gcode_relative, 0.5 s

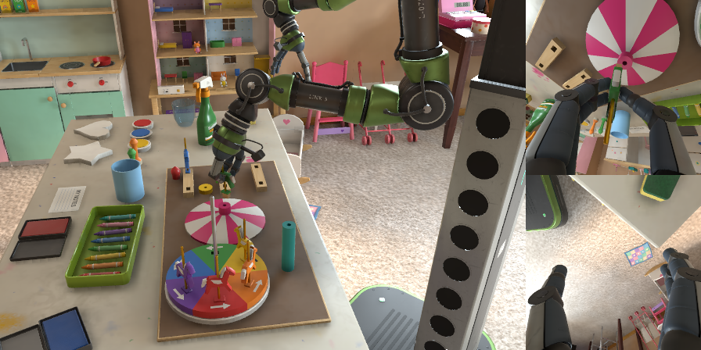R 651 -240 176, 2 0 -100, 100 0 2, 126, tips 0 -75 146, 12 74 147, -12 74 147. L 373 381 144, 33 -15 -93, -10 98 -19, 6, tips 0 13 144, 12 -9 147, -12 -10 146. Base. Camera -336 1076 707, 56 -66 -50, -76 -65 0

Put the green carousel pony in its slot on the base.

T2 G91 G1 X-65.9 Y89.6 Z-8.8 A2.6 B-0.8 C29.1 S0.0
